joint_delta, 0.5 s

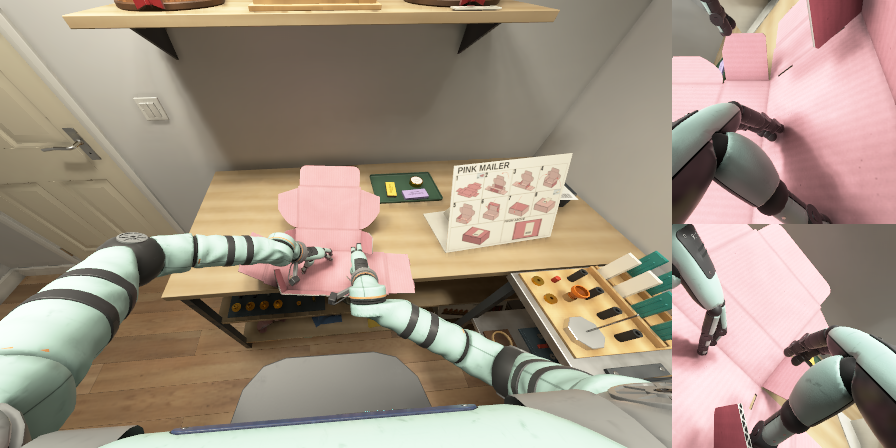R joints 14 23 -54 111 -4 -89 96, 404 -83 86, 37 -3 -93, 92 -7 37, 81, tips 11 -10 103, 18 89 104, 3 90 106. L joints 61 32 -95 78 57 -22 24, 455 33 12, 10 1 -100, -45 89 -3, 81, tips 13 12 102, 18 -89 104, 4 -90 106. Torso joints 399. Base. Head -4 49. Camera 70 -4 677, 64 -4 -76, -6 -100 0

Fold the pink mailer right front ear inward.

R503586534596560523452500t503499500i500500500m500499500 L497488488475509517486493t502494501i500500500m500500502 B500500500 E501500
